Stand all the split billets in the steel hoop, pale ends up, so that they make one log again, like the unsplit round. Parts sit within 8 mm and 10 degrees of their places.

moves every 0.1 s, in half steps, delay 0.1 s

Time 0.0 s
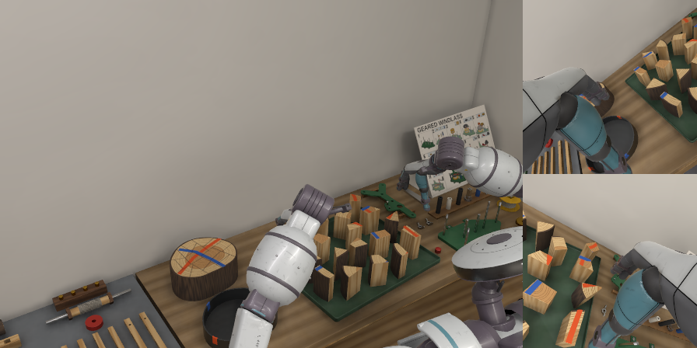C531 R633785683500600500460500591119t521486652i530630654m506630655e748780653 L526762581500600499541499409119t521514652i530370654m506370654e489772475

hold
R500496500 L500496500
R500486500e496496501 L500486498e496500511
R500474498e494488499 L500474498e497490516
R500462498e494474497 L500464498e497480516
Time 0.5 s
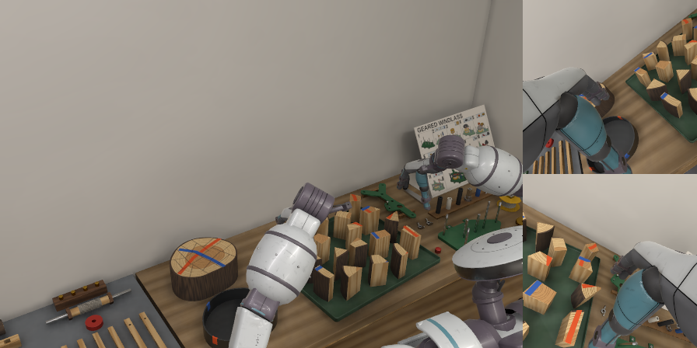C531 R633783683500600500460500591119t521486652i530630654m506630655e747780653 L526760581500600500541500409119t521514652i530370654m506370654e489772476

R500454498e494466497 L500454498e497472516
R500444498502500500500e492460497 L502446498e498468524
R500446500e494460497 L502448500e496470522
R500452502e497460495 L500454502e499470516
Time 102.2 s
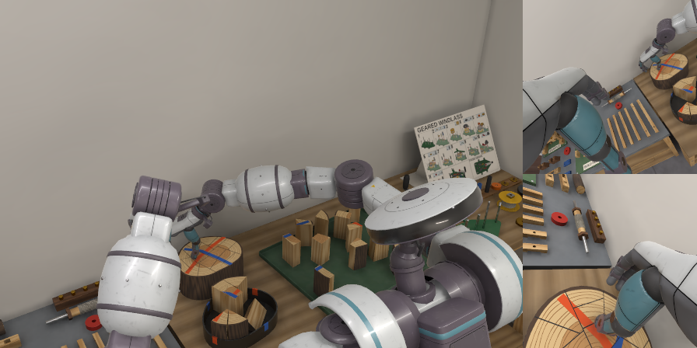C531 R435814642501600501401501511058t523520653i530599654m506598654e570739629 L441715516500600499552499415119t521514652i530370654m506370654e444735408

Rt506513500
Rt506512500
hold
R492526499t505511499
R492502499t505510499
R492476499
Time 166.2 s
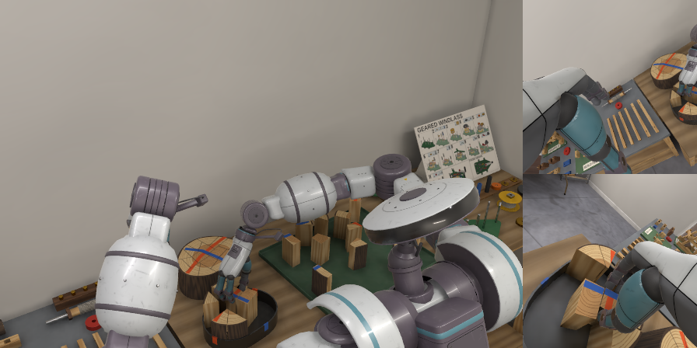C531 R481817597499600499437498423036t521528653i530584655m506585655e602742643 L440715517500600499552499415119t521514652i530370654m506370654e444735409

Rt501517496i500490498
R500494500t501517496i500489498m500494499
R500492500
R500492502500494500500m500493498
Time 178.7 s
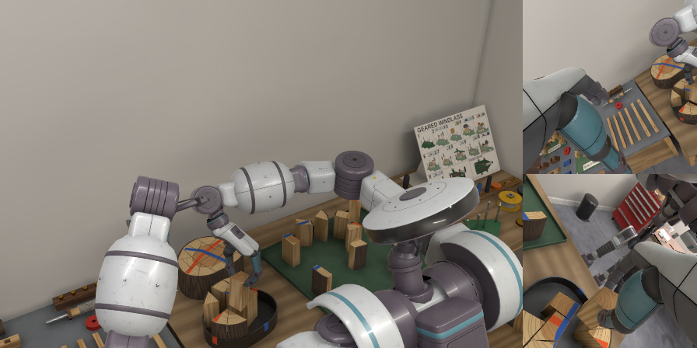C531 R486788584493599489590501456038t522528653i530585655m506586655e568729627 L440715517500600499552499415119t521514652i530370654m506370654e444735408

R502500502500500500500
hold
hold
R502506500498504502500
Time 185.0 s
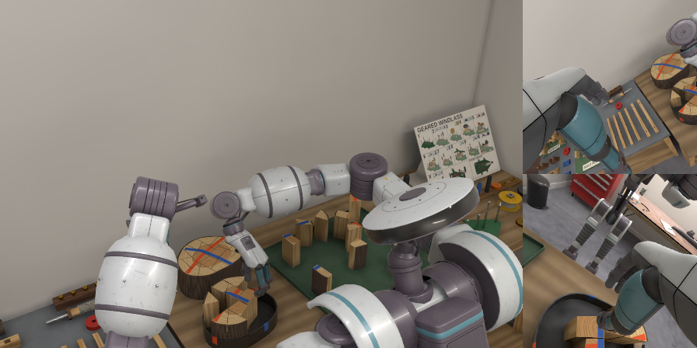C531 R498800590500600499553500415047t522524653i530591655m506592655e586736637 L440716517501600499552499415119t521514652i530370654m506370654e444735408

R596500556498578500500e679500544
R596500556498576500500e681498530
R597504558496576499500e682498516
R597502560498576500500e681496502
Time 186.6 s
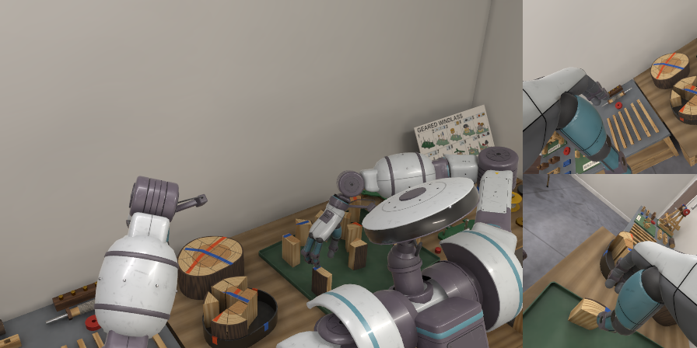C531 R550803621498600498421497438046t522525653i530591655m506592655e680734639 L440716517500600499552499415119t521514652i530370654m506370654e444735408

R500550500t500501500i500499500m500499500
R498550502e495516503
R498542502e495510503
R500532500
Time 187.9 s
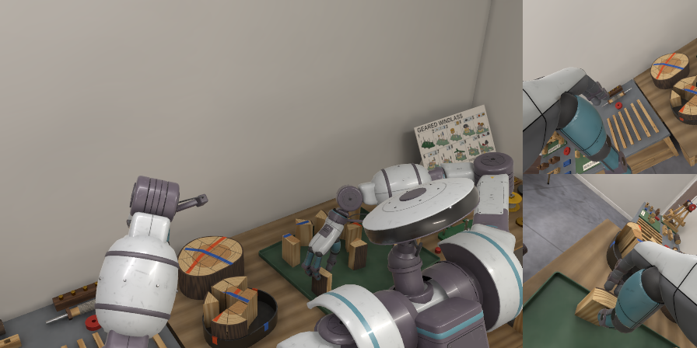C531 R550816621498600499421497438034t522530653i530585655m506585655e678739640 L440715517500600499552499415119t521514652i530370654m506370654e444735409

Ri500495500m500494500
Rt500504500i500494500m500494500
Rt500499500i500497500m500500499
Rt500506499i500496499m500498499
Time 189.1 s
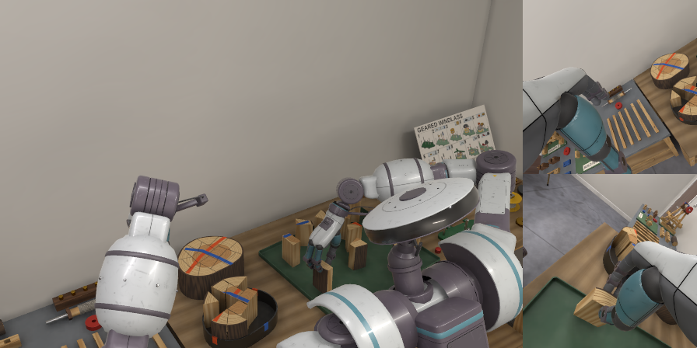C531 R550807622498600499421497438024t522534653i530578654m506578655e680736639 L440715517500600499552499415119t521514652i530370654m506370654e444735409

R492408490500482498500e481466505
R477438482500466498500e448478517
R458460472500450498500e416484528
R442478459500436498500e386496535
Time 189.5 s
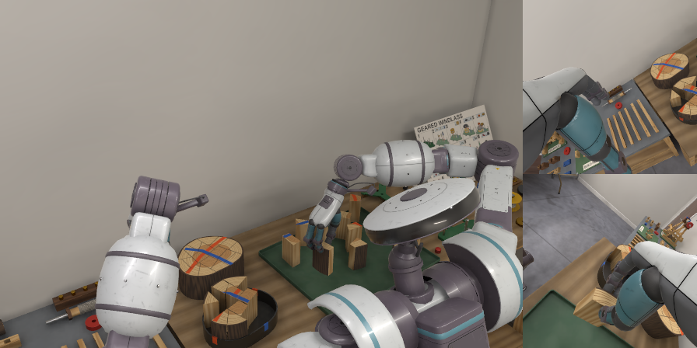C531 R548787619498600499429498429024t522534653i530578654m506578655e676728640 L441715517500600499552499415119t521514652i530370654m506370654e444735409

R433490452500428498500e360500534
R430498447500426498500e351502526 Le503498496
R430500447500426498500e347500517
R432498447500426498500e346500507
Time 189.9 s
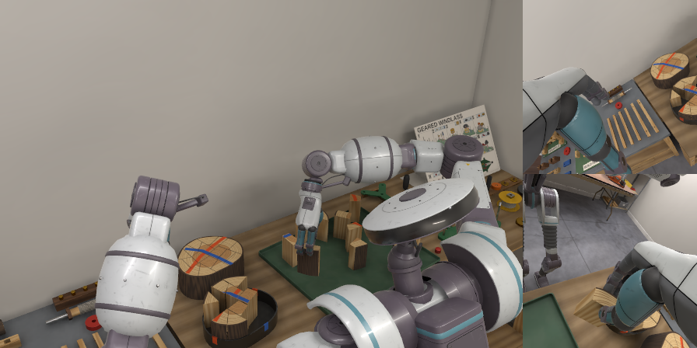C531 R536784610499600499471498404024t522534653i530578654m506578655e650728646 L440716517500600499552499415119t521514652i530370654m506370654e443736409

R435504446500426498500e348504497
R432502447500426500500e348504487 Le502498498
R430502447500428500500e348500477
R432510447500428498500e355508470
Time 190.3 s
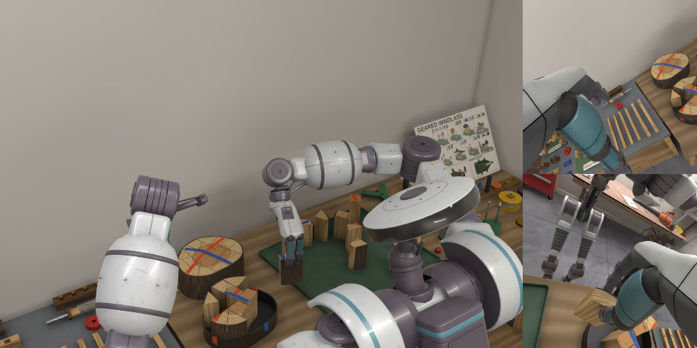C531 R523784601500600498518498402024t522534653i530578654m506578655e618728646 L440715517500600499552499415119t521514652i530370654m506370654e444735408

R434510450502428498500e363506461
R443518453500436498500e377508458
R454520461500446500500e401504460
R470516476502464500500e438504473
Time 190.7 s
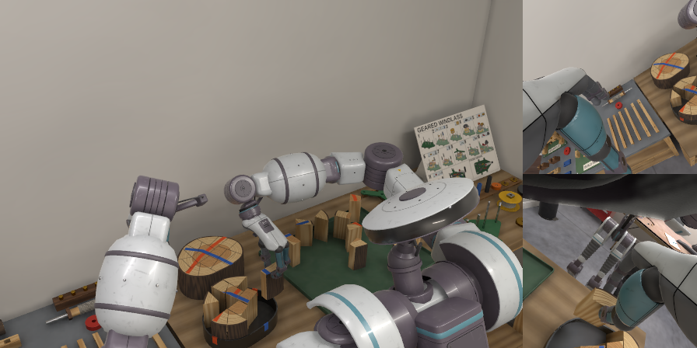C531 R508786589502600498568497427024t522534653i530578654m506578655e590730638 L440715517500600499552499415119t521514652i530370654m506370654e444735409

R488508490502484500500
hold
hold
hold
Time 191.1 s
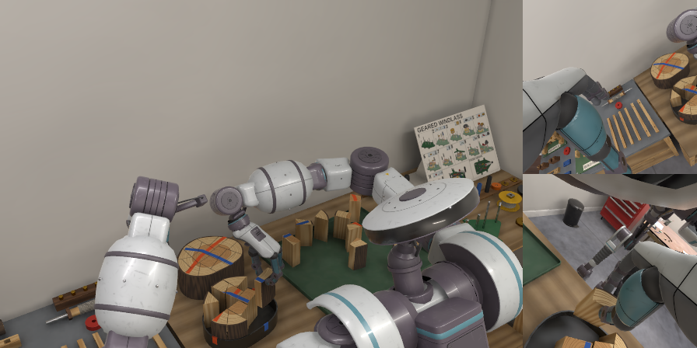C531 R504788585503600498580497439024t522534653i530578654m506578655e581731634 L440715517500600499552499415119t521514652i530370654m506370654e444735409

R502506500498496502500
R504512499495494503500
R504512499
R502512500500498500500
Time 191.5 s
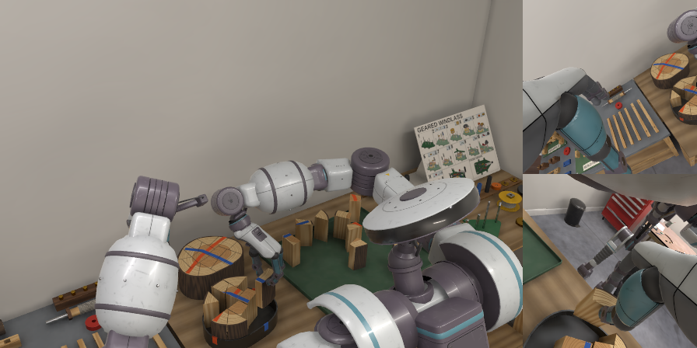C531 R505789586502600497581497441024t522534653i530578654m506578655e582732635 L440715517500600499552499415119t521514652i530370654m506370654e444735408

R500518500
R500528500
R498538502e496516499
R495546503e496520499
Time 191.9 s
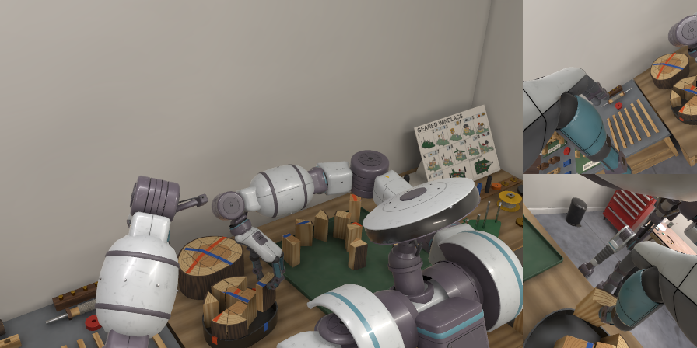C531 R505794585502600497581497442024t522534653i530578654m506578655e582735635 L440715517500600499552499415119t521514652i530370654m506370654e444735409

R495546503e496522499
R496542501e496524499
R498536502500498502500e498518500
R500536500e500520500
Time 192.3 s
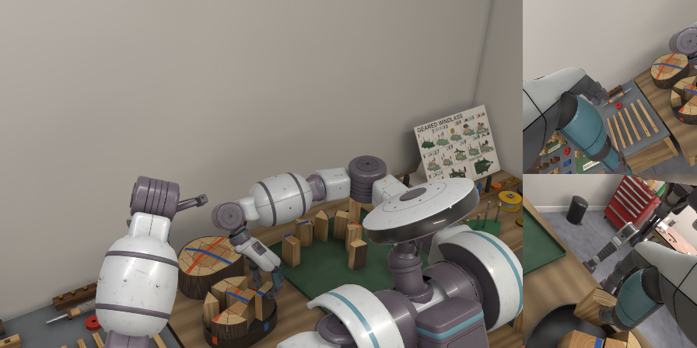C531 R504802586502600497581497442024t522534653i530578654m506578655e581740635 L440716517500600499552499415119t521514652i530370654m506370654e444735409

R505544497500500500500e500524500
R507550495500502500500e506526503
R507544497
R502528500
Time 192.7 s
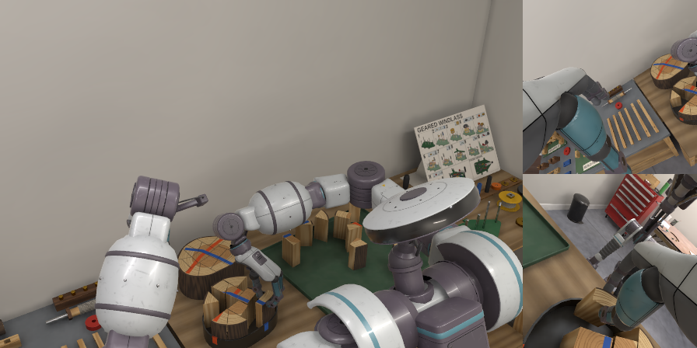C531 R505811586502600497582497442024t522534653i530578654m506578655e581745635 L440715517500600499552499415119t521514652i530370654m506370654e444735408

R500514500
hold
R500502498
R500502500
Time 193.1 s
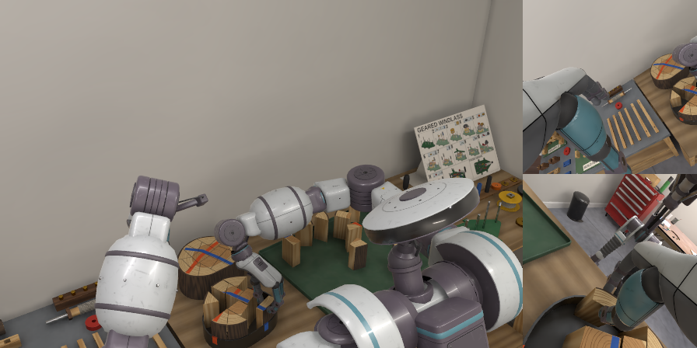C531 R505816586501600497581497442024t522534653i530578654m506578655e581747635 L440715517500600499552499415119t521514652i530370654m506370654e444735409

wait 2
Rt500509498i500494499m500496499
Rt500499500i500499500m500499500
Ri500501500m500501500
hold
Rt500500499i500501500m500502500
Rt500499500i500501500
Rt500495500i500506500m500506500
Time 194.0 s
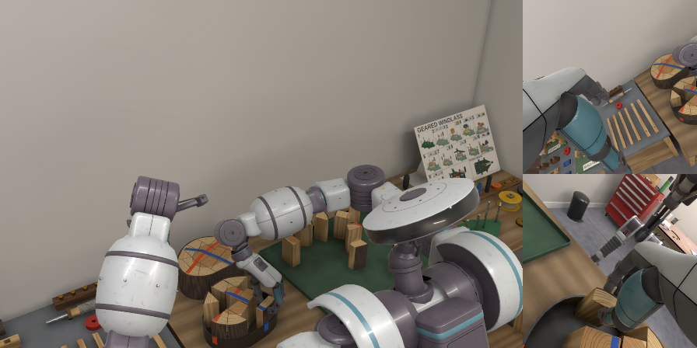C531 R505817586501600496581497442028t522532653i530580655m506580655e581747635 L440715517500600499552499415119t521514652i530370654m506370654e444735409

Rt500491500i500511499m500510499
Rt500491500i500511499m500511499
Rt500495500i500507500
Rt500499500
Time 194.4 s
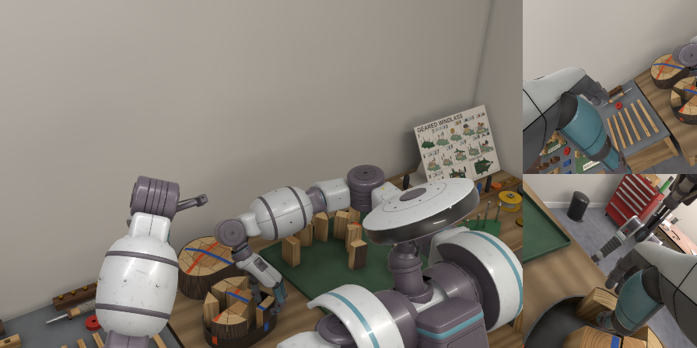C531 R505817586501600497581497442047t521523653i530591654m506590654e581747635 L440715517500600499552499415119t521514652i530370654m506370654e444735409

hold
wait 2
R500484500
R500454500500502500500e506472503
R503432507500514500500e515460507
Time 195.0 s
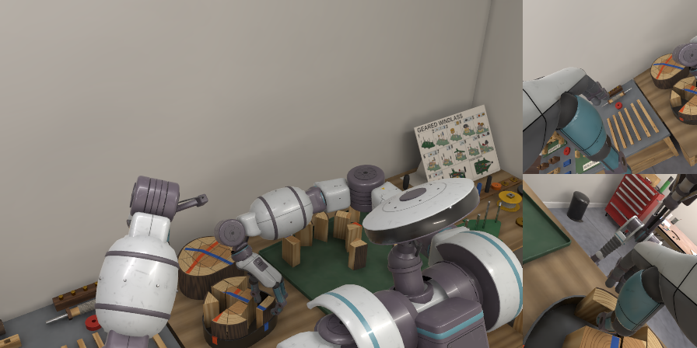C531 R505816585501600496581497442049t521523653i530592655m506592654e581747635 L440715517500600499552499415119t521514652i530370654m506370654e444735409

R507426519502534498500e538460517
R518442548500552498500e566472528
R528464582500566498500e597484538
R535482610500572500500e617492539
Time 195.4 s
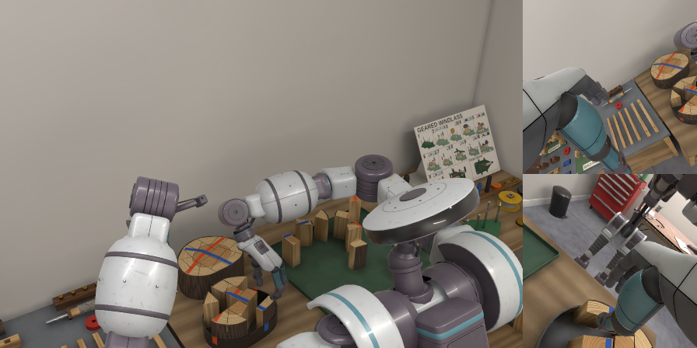C531 R506802590501600498567497426049t521523653i530592655m506592654e589739638 L440716516501600499552499415119t521514652i530370654m506370654e444735408

R540496619500576500500e622500534
R540498619500576500500e621500528
R538498617500576500500e616500521
R538500615502574500500e615502514
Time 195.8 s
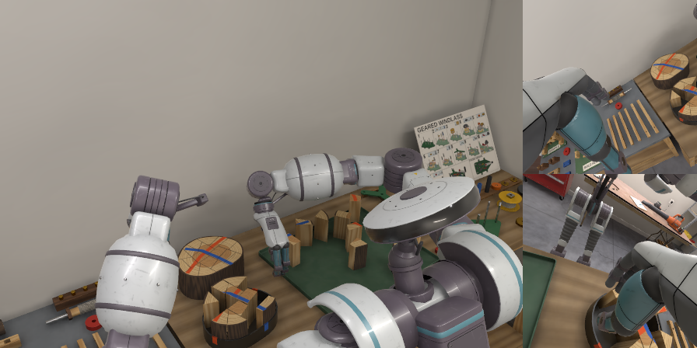C531 R514799613501600498520498402049t521523653i530592655m506592654e613738646 L440715517500600499552499415119t521514652i530370654m506370654e444735408

R538498617502574500500e610494507
R538502617502576500500e605496502
R538500617500576500500e596496499
R540500617502574500500e594498494
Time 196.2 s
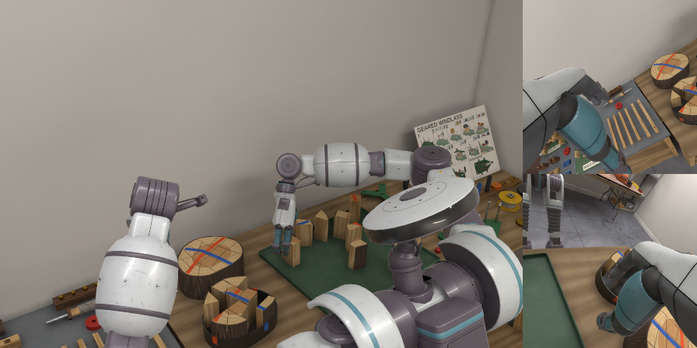C531 R522800637500600498466499406049t521523653i530592655m506592654e635737648 L440715517500600499552499415119t521514652i530370654m506370654e444735408

R538500617502574500500e587492491
R538502615502576500500e579490490
R537504614502576502500e571490488
R537508612502574502500e563488487
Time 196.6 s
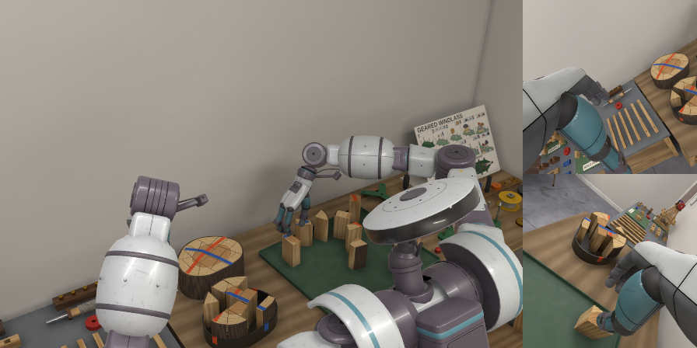C531 R530800662500600499422499438049t521523653i530592655m506592654e652736646 L440715517500600499552499415119t521514652i530370654m506370654e444735408

R535510610502570500500e549486488
R530512595504562501500e534486492
R523514575504550501500e528492493
R514508549504532501500e519490493
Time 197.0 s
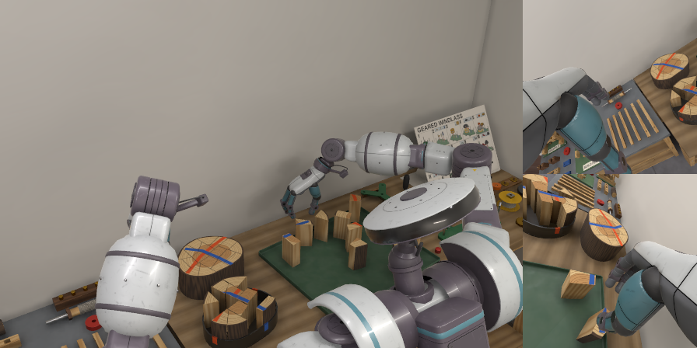C531 R538802684499600499401499484049t521523653i530592655m506592654e663734644 L441715517500600499552499415119t521514652i530370654m506370654e444735408

R506504521502514500500
hold
hold
R498502500
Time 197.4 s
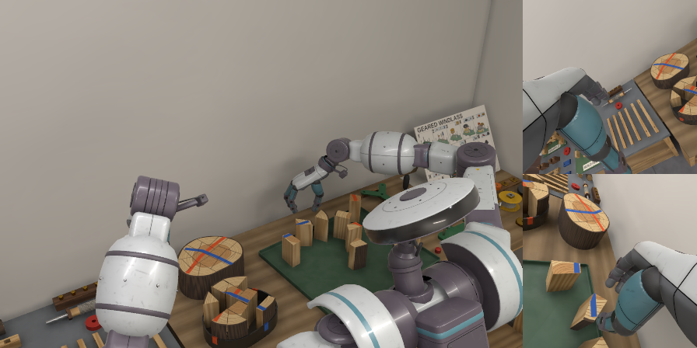C531 R540802691499600500400499499049t521523653i530592655m506592654e665733644 L440715517500600499552499415119t521514652i530370654m506370654e444735409

hold
R500510500t500497500i500504500m500504500
R500522498t500493500i500507500m500507500
R500536498t500490500i500510500m500510500
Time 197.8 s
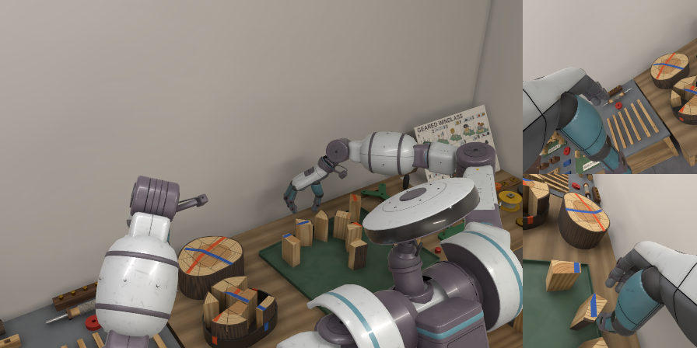C531 R539803691499600500400499498049t521523653i530593655m506593654e665733644 L440715517500600499552499415119t521514652i530370654m506370654e444735409

R500540500t500491500i500509500m500509500
R500542500e500512500
R500538500
R500530500
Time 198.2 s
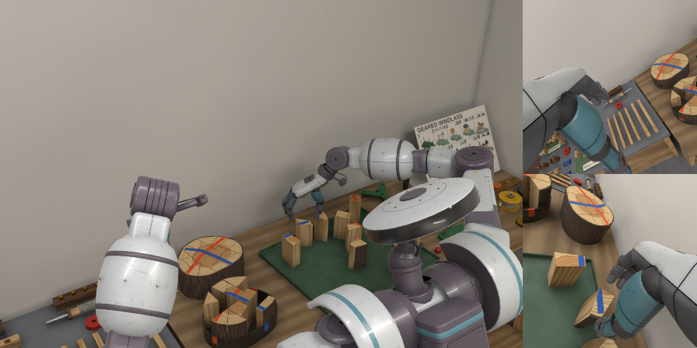C531 R540811691499600500400499498070t521513653i530603655m505604654e664736644 L440715517500600499552499415119t521514652i530370654m506370654e444735409

R500524500
R500518500
hold
hold
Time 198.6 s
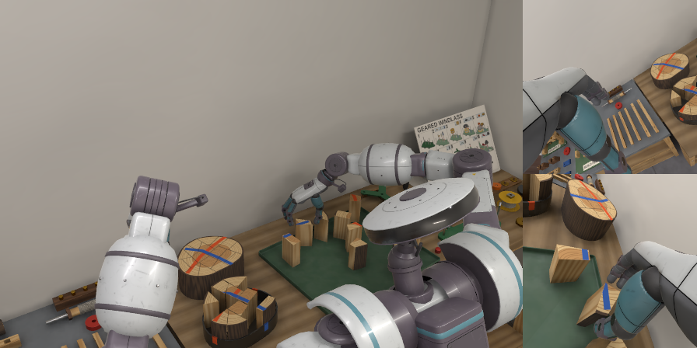C531 R540816691499600500400499498072t521512653i530604655m505604654e664739644 L440715517500600499552499415119t521514652i530370654m506370654e444735409

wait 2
Rt500504500i500498500m500498500
Rt500507500i500495500m500495500
hold
Rt500505500i500495500m500495500
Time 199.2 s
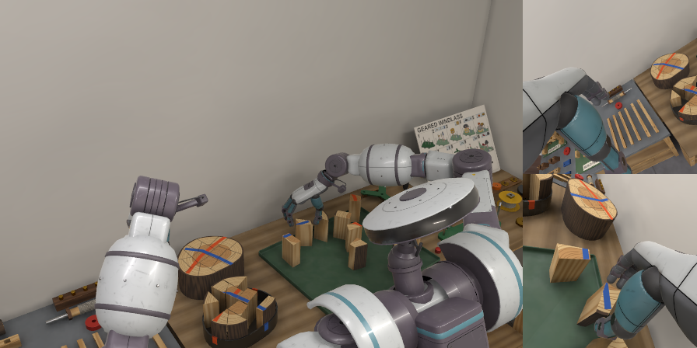C531 R540817691499600500400499498067t521515653i530602655m505603654e664739644 L440715517500600499552499415119t521514652i530370654m506370654e444735409

Rt500503500i500495500m500495500
Rt500503500i500495500m500495500
Rt500503500i500495500m500495500
Rt500499500i500499500m501500500
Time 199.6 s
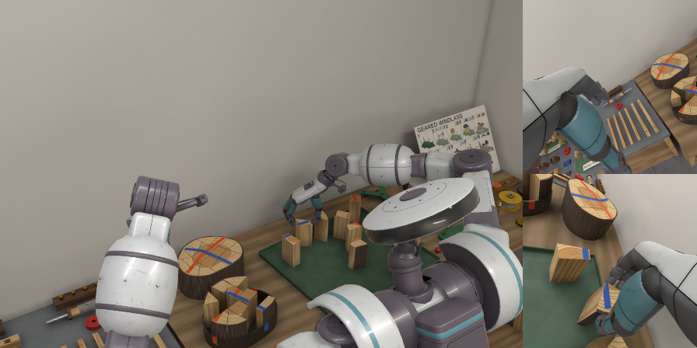C531 R540817691499600500400499498057t521519653i530597655m506597654e664739644 L440715517500600499552499415119t521514652i530370654m506370654e444735409

Rt500506500i500497500m500499500
Rt501513498i500493499m500497499
R500494500t501519498i500489499m500495499
R500466500t501517498
R500432500t501517498i500487498m500493499e505466497
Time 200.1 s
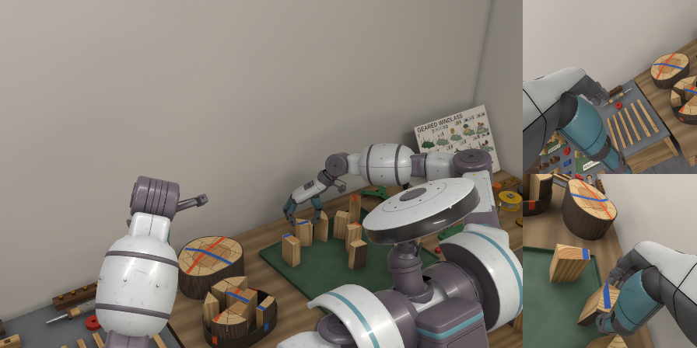C531 R540816690499600500400499498054t522522653i530595655m506596654e664739644 L440715517500600499552499415119t521514652i530370654m506370654e444735409

R500398500t501517497m500492499e509452494
R501382496e507448493
R494392489500492498500e499460496
R481412478502478498500e482470501
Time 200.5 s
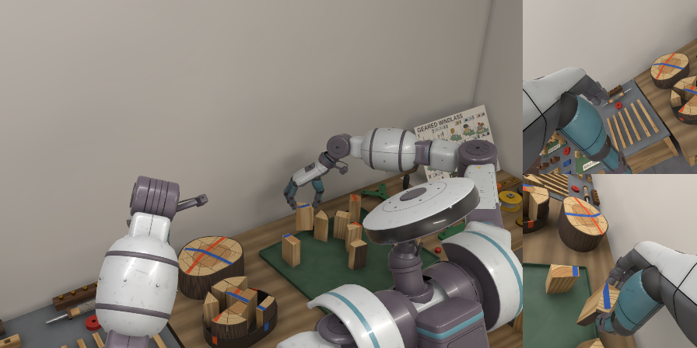C531 R540795690499600501400499498053t522521653i530594655m506595655e665731643 L440715517500600499552499415119t521514652i530370654m506370654e444735409

R464446453503460496500e462488507
R444466429503446496500e441492512
R431492408501436494500e420506516
R422494401503430494500e404502515
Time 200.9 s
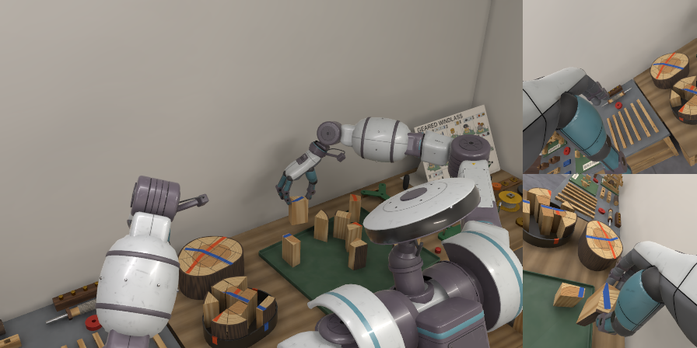C531 R531784679500600503405501467053t522521653i530594655m506594655e659727644 L441715517500600499552499415119t521514652i530370654m506370654e444735409

R421500395503428492500e390502513
R421502395501428492500e383502508
R421502395499428492500e374504502
R421504395499428492500e369504495
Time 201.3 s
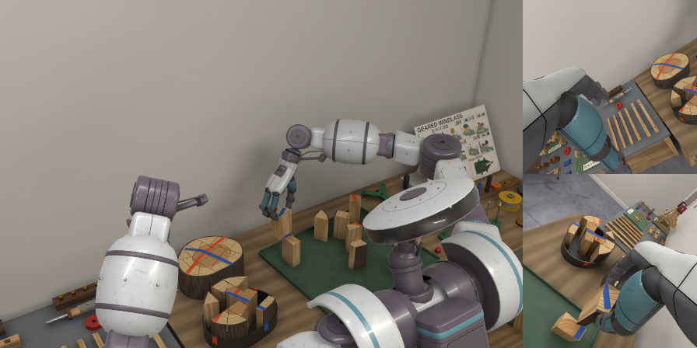C531 R517784661502600505429505430053t522521653i530594655m506594655e638727647 L440715517500600499552499415119t521514652i530370654m506370654e444735409

R421502395502428490500e362498486
R421502395502428490500e356496476
R421500395500428490500e354496466
R421502395500428490500e352500455
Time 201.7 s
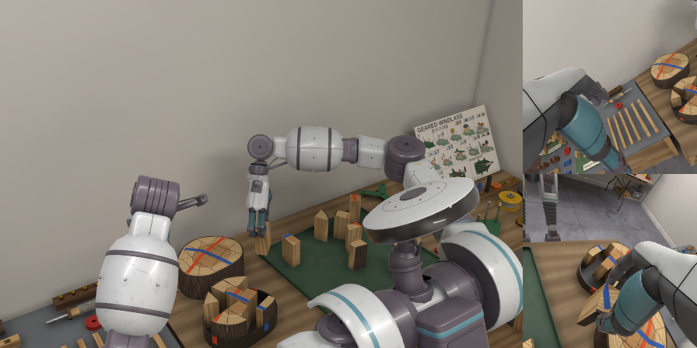C531 R499784636505600508481509402053t522521653i530594655m506594655e610727644 L440715517500600499552499415119t521514652i530370654m506370654e444735409

R421500397500430488500e350500443
R423502397500430488500e350504433
R423508395500430488500e352506421
R423510397500430488500e358502408
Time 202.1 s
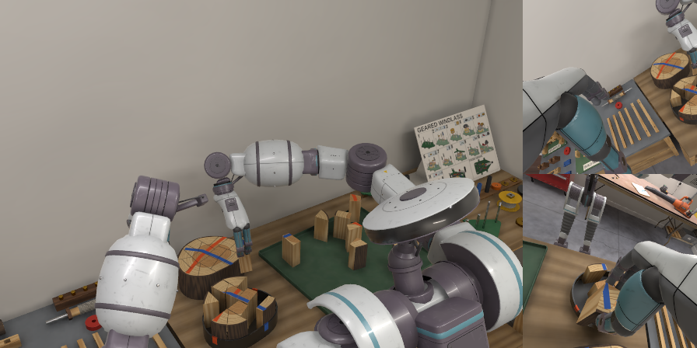C531 R484785615508599511532508406053t522521653i530594655m506594655e579727633 L440716517500600499552499415119t521514652i530370654m506370654e444735409

R428512404500434488500e369502402
R436516413498442487500e387510403
R449518430500452490500e414496414
R462514449501464494500e434470425
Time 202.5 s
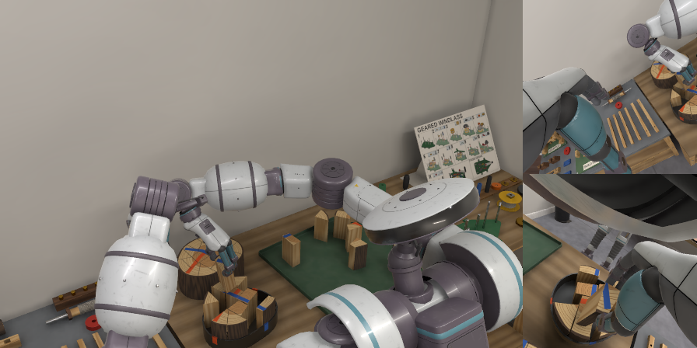C531 R469787596511599513571501429053t522521653i530594655m506594655e552729613 L440716517500600499552499415119t521514652i530370654m506370654e444735409

R480508474500480498500e465470455
R495500491500494500500
hold
hold
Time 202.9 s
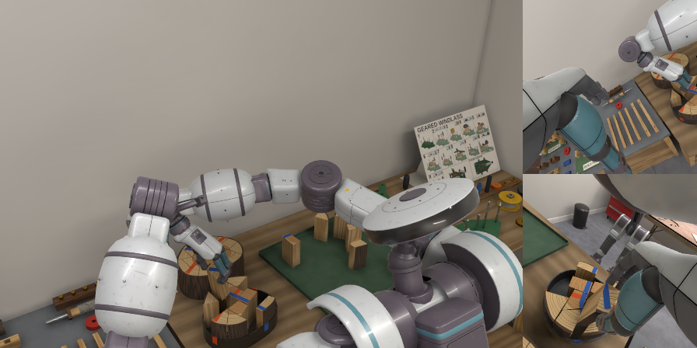C531 R466789590511598514579500439053t522521653i530594655m506594655e543725603 L440715517500600499552499415119t521514652i530370654m506370654e444735409

hold
R498500500
R498504500500498500500
R500512500500494500500
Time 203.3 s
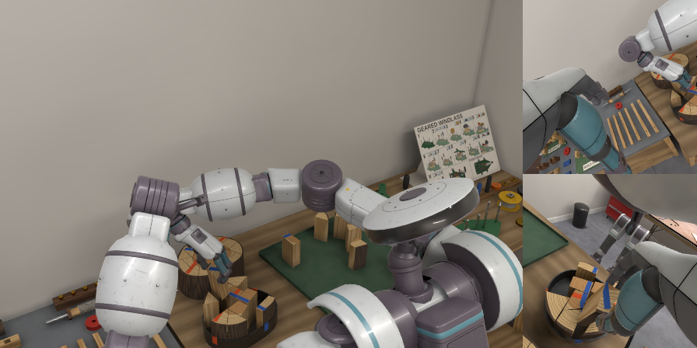C531 R466789591511598514579500439053t522521653i530594655m506594655e544725603 L440715517500600499552499415119t521514652i530370654m506370654e444735409

R500516500498494500500
R500514500
R500508500
R500504500
